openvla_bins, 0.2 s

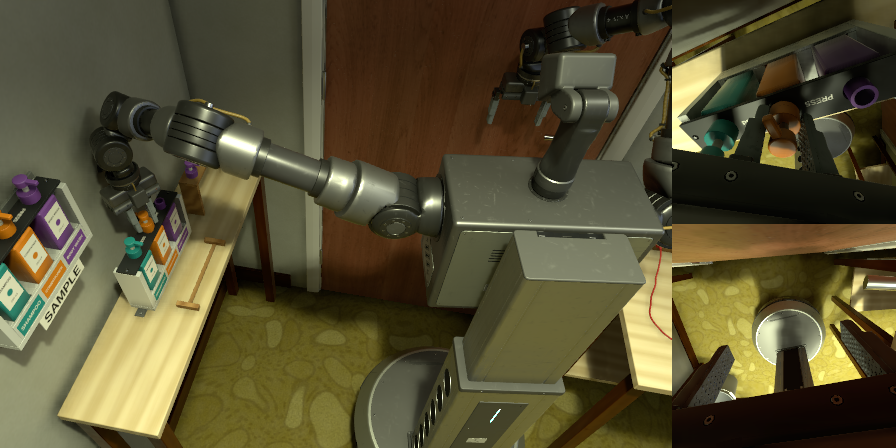R 447 -263 1301, -3 64 77, 100 4 1, 110. L -439 -5 1194, 8 71 70, 70 -54 47, 31. Base. Camera 1107, 3 -64 -77

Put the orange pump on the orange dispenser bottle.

128 128 128 128 128 128 255 128 128 128 128 128 128 2 128 128 128
